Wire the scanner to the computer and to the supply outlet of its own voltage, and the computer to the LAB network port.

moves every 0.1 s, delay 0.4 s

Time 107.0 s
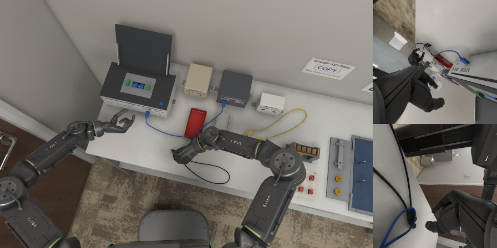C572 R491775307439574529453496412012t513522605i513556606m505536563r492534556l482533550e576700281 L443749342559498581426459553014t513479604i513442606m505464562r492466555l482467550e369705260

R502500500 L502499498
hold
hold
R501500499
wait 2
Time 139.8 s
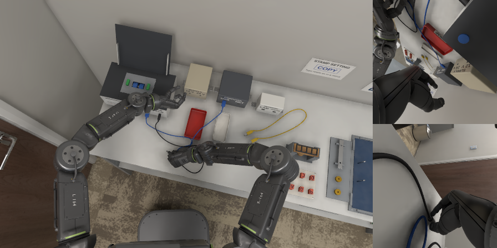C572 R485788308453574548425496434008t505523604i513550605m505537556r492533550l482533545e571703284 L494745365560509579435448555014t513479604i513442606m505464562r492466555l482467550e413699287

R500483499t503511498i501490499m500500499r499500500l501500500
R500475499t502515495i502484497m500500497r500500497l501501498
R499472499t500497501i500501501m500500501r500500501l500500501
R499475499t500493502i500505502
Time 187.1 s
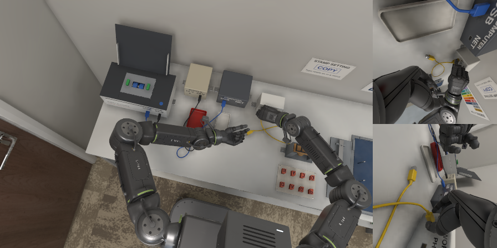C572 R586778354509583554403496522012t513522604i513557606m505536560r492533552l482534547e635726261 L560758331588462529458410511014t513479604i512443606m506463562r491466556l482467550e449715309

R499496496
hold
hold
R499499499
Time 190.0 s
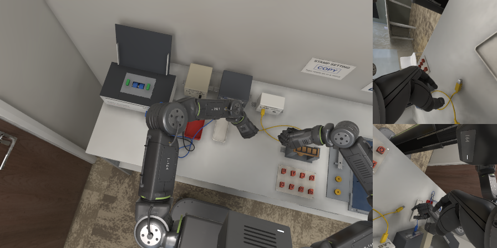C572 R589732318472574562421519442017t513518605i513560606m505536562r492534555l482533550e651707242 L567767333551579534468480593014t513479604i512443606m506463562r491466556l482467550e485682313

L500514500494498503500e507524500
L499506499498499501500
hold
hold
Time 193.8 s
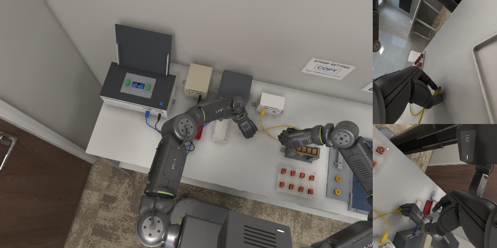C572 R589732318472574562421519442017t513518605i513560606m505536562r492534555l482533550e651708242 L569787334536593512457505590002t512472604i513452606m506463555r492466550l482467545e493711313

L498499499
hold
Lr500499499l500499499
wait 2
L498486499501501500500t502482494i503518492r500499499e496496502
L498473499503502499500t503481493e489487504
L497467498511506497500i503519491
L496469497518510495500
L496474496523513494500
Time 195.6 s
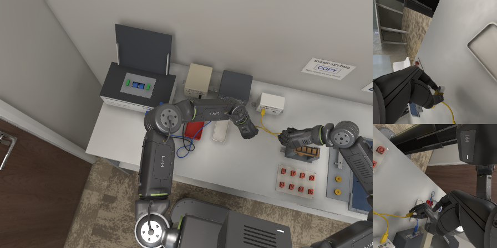C572 R589732318472574562421518442017t513518605i513560606m505536562r492534555l482533550e651708242 L567768334554573542480462590003t514472604i517453606m506462553r492464547l482465542e480691315

L495486498526514493500
L496486498526514493500t504481493i499519491
L496487499525514493500
L496488499524513493500e523465485
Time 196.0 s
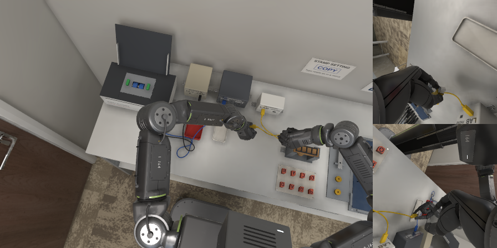C572 R589732318472574562421518442017t513518605i513560606m505536562r492534555l482533550e651708242 L567763334566555550490440579002t513472604i518453606m506462553r492464547l482465542e477685315

L496489499522512494500t505481493i501518492e513480491
L495489501523512494500e500492497
L494488502524512494500e488503502
R491500501 L494488502526514493500e484507504
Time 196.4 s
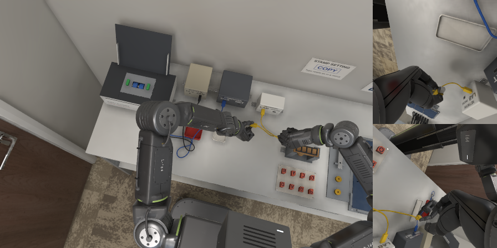C572 R589732318472574562421519442017t513518605i513560606m505536562r492534555l482533550e651708242 L566757334581530551496417555003t513472604i515453606m506462553r492464547l482465542e482670310

R480501503 L494487501526514493500e481510505
R467503506 L495487500527514493500e481513506
R456508510 L495488500526514492500e477517507
R455512513 L496489501524513493500e475521507
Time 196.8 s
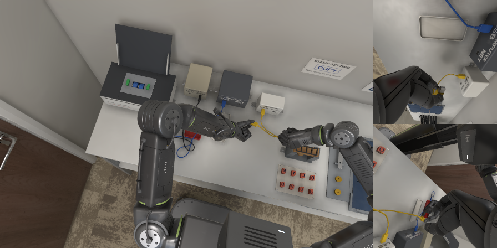C572 R589732318472574562421519442017t513518605i513560606m505536562r492534555l482533550e650708242 L565753334589510544496405530003t514472604i517453606m506462553r492464547l482465542e480668309

R463514515 L496491501520511494500e475522506
R477512512 L497494501514507496500t505481492i500519491e480520505
R489507506 L498497499507504498500e488512503
hold
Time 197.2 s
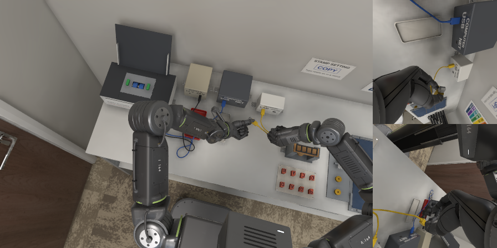C572 R576735321472574561421519442017t513518605i513560606m505536562r492534555l482533550e646709251 L564748334595491528490400500003t514472604i517453606m506462553r492464547l482465542e473672311

L500499498
hold
hold
hold
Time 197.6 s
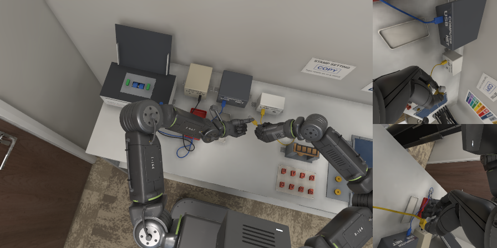C572 R570738325472574561421519442017t513518605i513560606m505536562r492534555l482533550e643711255 L563747335597485521487402489002t515472604i517453606m506462553r492464547l482465542e468676312

hold
hold
hold
hold
hold
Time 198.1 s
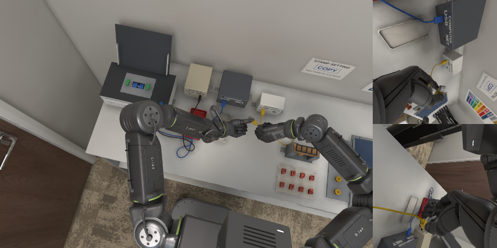C572 R570738325472574561421519442017t513518605i513560606m505536562r492534555l482533550e643711255 L563747334597485520487402489002t516472604i516452606m506462553r492464547l482465542e468677312

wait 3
R498501501501498499500
R498503504501495498500
R496506508502492496500
R495509511502492496500
R493512513502494497500
R493513512
R495511510
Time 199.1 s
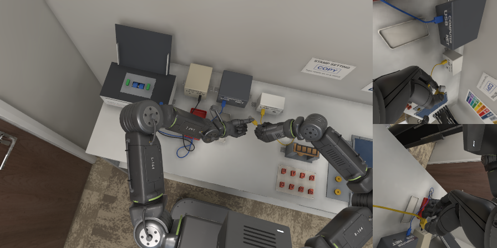C572 R570739326471574561423520439017t513518605i513560606m505536562r492534555l482533550e642711257 L563746334597485520487402489002t516472604i516452606m506462553r492464547l482465542e468677312

R496508506
R498504503 Lt503482493i501519491
hold
R499500499
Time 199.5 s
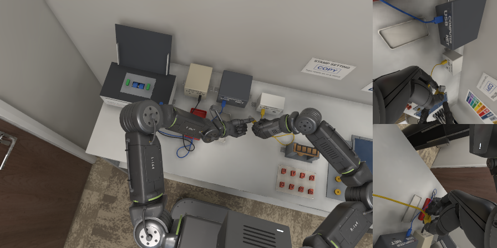C572 R568743330469573560428524435017t513518605i513560606m505536562r492534555l482533550e639712261 L563747335597485520487401489002t516472604i516452606m506462553r492464547l482465542e468677312

Rt500504500i499496500 Lt501481493i503517492
Rt500506500i500494500
Rt500506500i500494500
Rt500505500i500493500 Lt499482494i500520491
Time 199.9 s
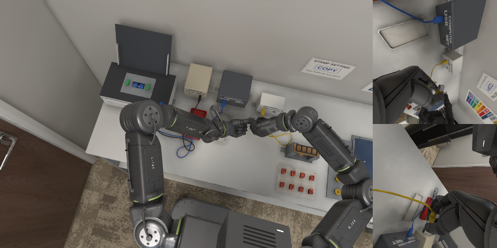C572 R567745332469573560428524435017t513518605i513560606m505536562r492534555l482533550e638714262 L563747334597485520487402489002t517472604i513453605m506462553r492464547l482465542e468677312

Rt500505500i500494500
Rt500505500i501493500
Ri501498500 Lt502481493i503518492
Rt500507498i501490497m500500499
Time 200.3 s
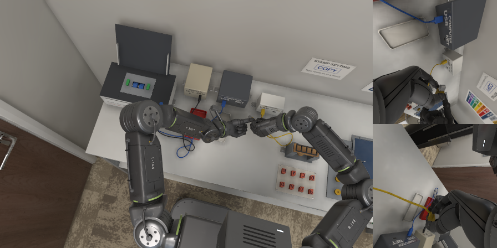C572 R567745332469573561428524435009t513524605i513554606m505536562r492534555l482533550e638714262 L563747334597485520487402489002t517472604i519452606m506462553r492464547l482465542e468677312

Rt501514494i503483493m500500497r500500498l500500498
Rt502520492i504479491
Rm500500497r500500497
Rm500500497l501500498
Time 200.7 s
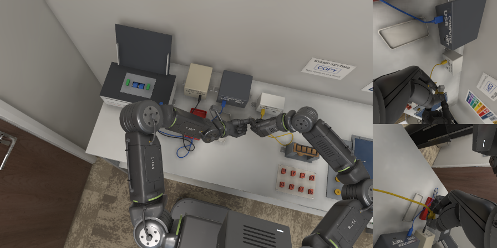C572 R567745332469573561428524435005t513527605i513551607m505536562r492534555l482533550e638714262 L563747335597485520487402489003t515472604i513452606m506462553r492464547l482465542e468677312

Rr500500498
Rm500500497r500500498l500500498
hold
Rm500500497r500500498l500500498
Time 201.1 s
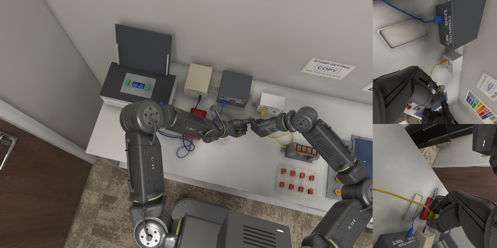C572 R567745332469573561428524435003t513527605i513549606m506537558r492534552l483533547e638714262 L563746334597485520487402489003t516472604i515452606m506462553r492464547l482465542e468677312

hold
Rm500500498r500500498l500501498
Lt500486495i501515494
Rt502521492i504480491m500501499r499501499 Lt500495499i500505499
Lt500501500i501499500
Li501499500
Rr500501499l500501499 Lt501502500i501498500
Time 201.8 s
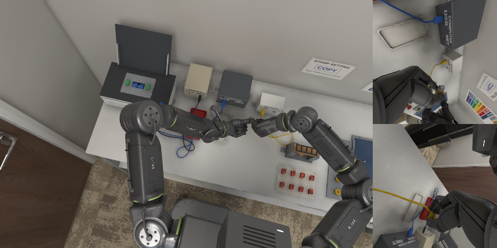C572 R567745332469573560428524435003t513527604i513549606m506537554r492533549l482534544e638714262 L563746334597485520487402489003t515472604i514452606m506462553r492464547l482465542e468677312

Lt500502500i500498500
Lt500505500i500494500m500500501r500501501l500500501
Lt498505500i499493500m500501504l500501503
Lt498502500m500500505r500502505l501502505
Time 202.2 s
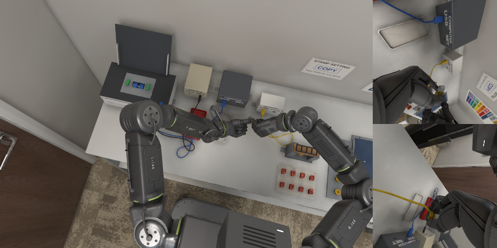C572 R567745332469573561428524435004t513527605i513549606m506538553r491534548l482534543e638714262 L563747334597485520487402489006t515474605i514450606m506462553r492464547l482465542e468677312

Lt498500500m499500505r500501504l500501503
Li499500499m499500505
Lm500501504r500500502l500500501
Lm500501503
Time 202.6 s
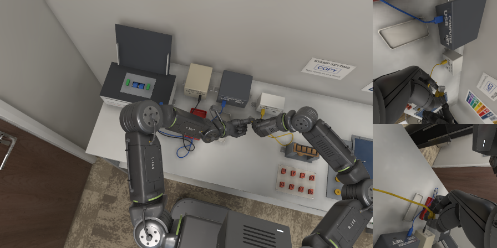C572 R567745332469573561428524435004t513527605i513549606m506538553r492535547l482535543e638714262 L563747334597485520487402489014t514479605i514443606m506463556r492465549l482466545e468677312

Lr500500502
Ll500500501
L495500498r500500503l501500503
L490501497e487507500
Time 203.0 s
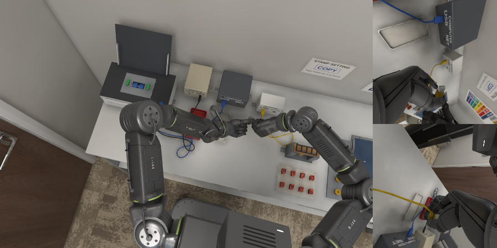C572 R567745332469573561428524435004t513527605i513549606m506538553r492535547l482535543e638714262 L563747334597485520487402489013t513478605i513443605m505464562r492466553l482467547e468677312

Re499496502 L483502495l500500501e477511499
R499499499500501500500 L476503494500500499500e467516498
R500502501500505501500 L470505494499500498500e454526495
R500507502500510503500 L466508494497500496500e445539491
R499511504500513504500 L466510496495500493500
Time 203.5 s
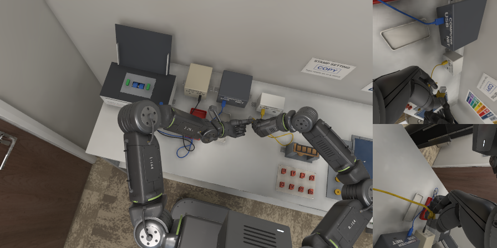C572 R567745332469573561428524435004t513527605i513549606m506538553r492535547l482535543e638714262 L561747334597485520487402489013t513478605i513443605m505464562r492466556l482467550e466677312

R496514504501514504500 L467512498493500491500
R494515504501514504500 L469513499492500490500
R493514504501513504500t503521491r500501499 L474512500493500490500
R494512503501512504500 L474512503495499492500
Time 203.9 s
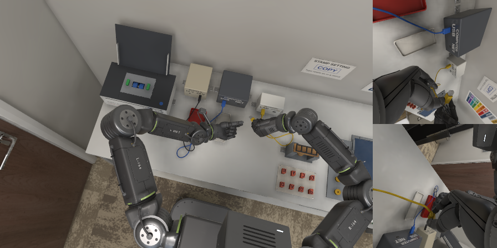C572 R567746333472573563423522440004t513527605i513549606m506538553r492535547l482535543e638713262 L551749332596482521484402491013t513478605i513443605m505464562r492466556l482467550e452685310

R495510503501510504500 L475512506496498494500
R495510502501509503500 L478511505495498494500
R495510503500509503500 L482510504494499493500
R493514505500513504500 L488508505494499491500
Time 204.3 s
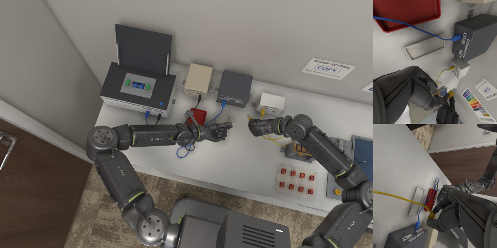C572 R566752335480571567413519454003t513528604i513549606m506538553r492535547l482535542e639716260 L542753332594473522472404501013t513478605i513443605m505464562r492466556l482467550e432709301

R490520507501518505500 L494506508494499491500
R488524509501521506500 L499503507495499492500
R487525511502523507500
R487526513502523508500
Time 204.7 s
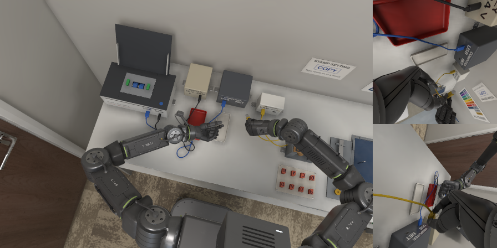C572 R564755336485570570408515465003t513528604i513549606m506538553r492536547l482535542e639718259 L533757335591468526466406506013t513478605i513443605m505464562r492466556l482467550e424729287

R486527515502523508500 L500499499
R487529519502522507500
R489532524501521506500
R494529526501516504500
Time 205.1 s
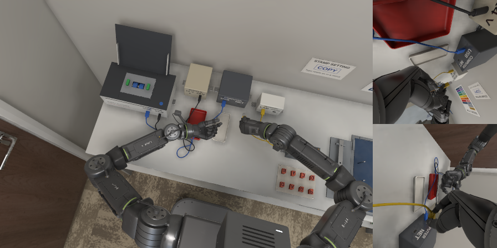C572 R560764341498569572401509490003t513528604i513549606m506538553r492536547l482535542e636723260 L532758337588462529458410511013t513478605i513443605m505464562r492466556l482467550e425736283

R498524526
R501515519
R502508510501501500500
hold
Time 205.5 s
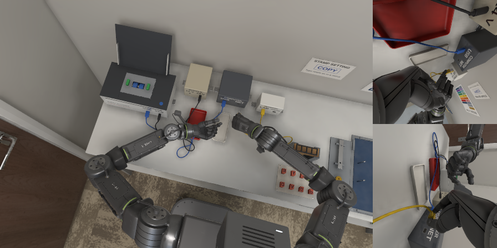C572 R556775348511569572401500515003t513528604i513549606m506538553r492536547l482535542e628736262 L532758337588462529458410511013t513478605i513443605m505464562r492466556l482467550e425737283

hold
hold
hold
hold
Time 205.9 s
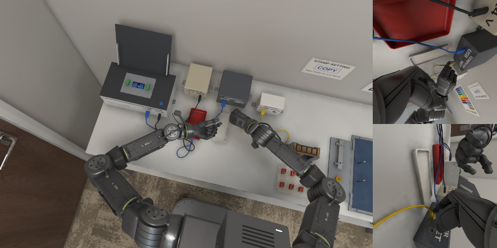C572 R556780354514569571402499520003t513528604i513549606m506538553r492536547l482535542e622740264 L532758337588462529458410511013t513478605i513443605m505464562r492466556l482467550e425737283

L501499499
L503499499
hold
L502500499
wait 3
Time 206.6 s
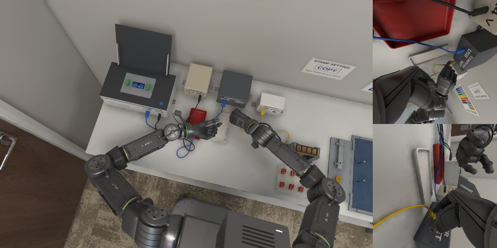C572 R556780354514568572402499520003t513528604i513549606m506538553r492536547l482535542e622740264 L533758337588462529458410511013t513478605i513443605m505464562r492466556l482467550e425737283

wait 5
R502500501500499499500
R502500504501498498500
R502500505501498498500
R502500506501498498500
R502500505
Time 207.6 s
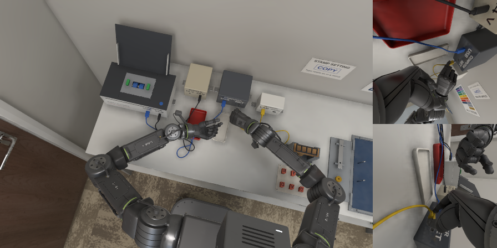C572 R556780354514568572402499520003t513528604i513549606m506538553r492536547l482535542e622740264 L533758337588462529458410511013t513478605i513443605m505464562r492466556l482467550e426737283

R502499504t503520493
R501499504
R501499505
hold
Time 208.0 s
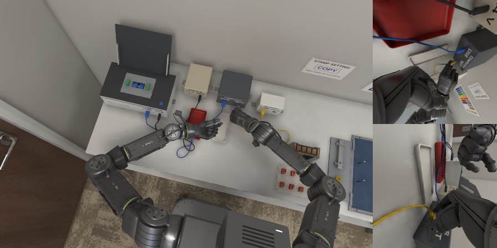C572 R557781357514567573402501518003t513528604i513549606m506538553r492536547l482535542e621738266 L533758337588462529458410511013t513478605i513443605m505464562r492466556l482467550e426737283

R501499501
hold
hold
R502499501t502523490i504477489
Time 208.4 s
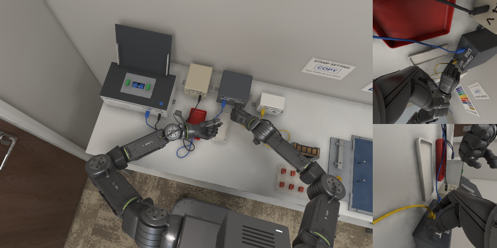C572 R557781359514567573402502518003t514527604i513549606m506538553r492536547l482535542e621737267 L533758337588462529458410511013t513478605i513443605m505464562r492466556l482467550e426737283

R502499503t502525489i505475487
R503499505t503526489
R503499506
R503499505
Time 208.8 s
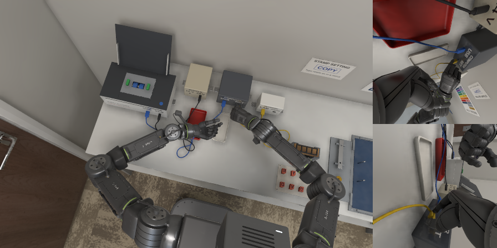C572 R557780359514567573402502518003t514527604i513549606m506538553r492536547l482535542e621737267 L533758337588462529458410511013t513478605i513443605m505464562r492466556l482467550e426737283

R503499505
R503498504
R503497504
hold
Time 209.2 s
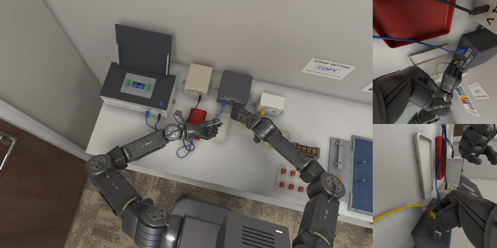C572 R558780360514567573402502518003t514528604i514549605m506538553r492536547l482535542e620736268 L533758337588462529458410511013t513478605i513443605m505464562r492466556l482467550e426737283

hold
R503501503t500526489
R503503504
R502503504
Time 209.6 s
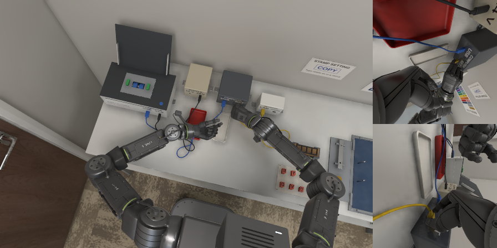C572 R558780360514568572402502517003t515528604i514549605m506538553r492536547l482535542e620735269 L533758337588462529458410511013t513478605i513443605m505464562r492466556l482467550e426737283

hold
R502499503
R503496503
hold
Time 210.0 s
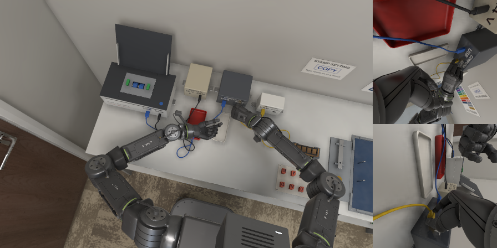C572 R558780361514567572402502517003t515528604i514549605m506538553r492536547l482535542e620736269 L533758337588462529458410511013t513478605i513443605m505464562r492466556l482467550e426737283

R503497503
R503500503
R503502503
hold
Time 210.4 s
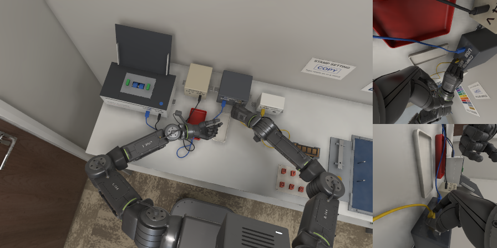C572 R558780361514567572402502518003t515528604i514549605m506538553r492536547l482535542e620736269 L533758337588462529458410511013t513478605i513443605m505464562r492466556l482467550e426737283

hold
R502499503
R502498503
hold
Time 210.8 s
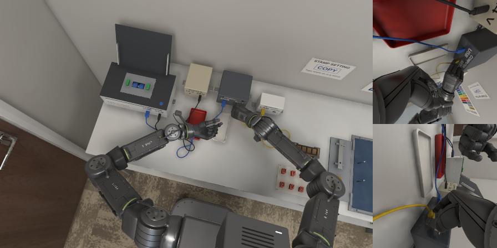C572 R558780361514567572402502517003t514528604i514549605m506538553r492536547l482535542e620735269 L533758337588462529458410511013t513478605i513443605m505464562r492466556l482467550e426737283

R502499503
hold
R503500503
hold
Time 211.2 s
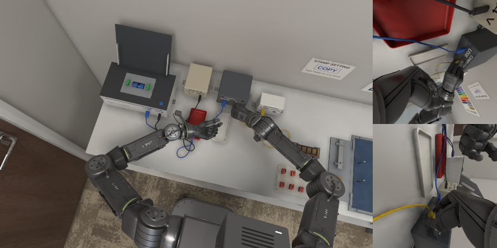C572 R558780361514567572402502518003t514528604i514549605m506538553r492536547l482535542e620735269 L533758337588462529458410511013t513478605i513443605m505464562r492466556l482467550e426737283

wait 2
R503499504
hold
R503499504
hold
R502499505
R502500505
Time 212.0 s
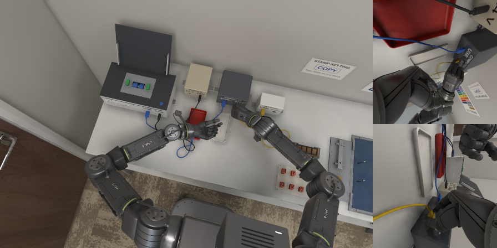C572 R558780361514568572402502517003t515528604i514549605m506538553r492536547l482535542e620735269 L533758337588462529458410511013t513478605i513443605m505464562r492466556l482467550e426737283

R503500505
Rt499525489i504474487
hold
L501500500
hold
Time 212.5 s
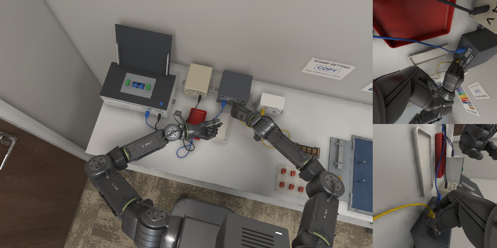C572 R558780362514568572402502517003t515528604i514549605m506538553r492536547l482535542e619735270 L533758337588462529458410511013t513478605i513443605m505464562r492466556l482467550e426737283

hold
R502500501
R501499498
R501500497
R500500497
hold
R501499498t500519493i503479491
Rt500507498i501493498
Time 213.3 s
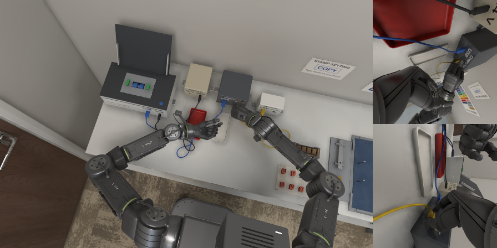C572 R558780361514567572402502518003t515528604i514550606m506538553r492536547l482535542e620735269 L533758337588462529458410511013t513478605i513443605m505464562r492466556l482467550e426737283

Rt501500500i501500500
Rt501499500i501501500
Rt500498500i500501500
Rt500498500i500501500
Rt500495500i500505499m500500501r500499501l500500501
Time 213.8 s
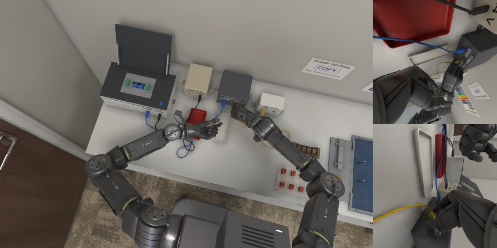C572 R558780361514567573402502518004t514528604i514551606m506538553r492536547l482535542e620736269 L533758337588462529458410511013t513478605i513443605m505464562r492466556l482467550e426737283

Rt499495500i499506499m500499505r500497503l500499503
Rt499497500i499504499m500500505r500499505l500498505
Ri499501500m500500505r500499504l500499503
Rm500500505
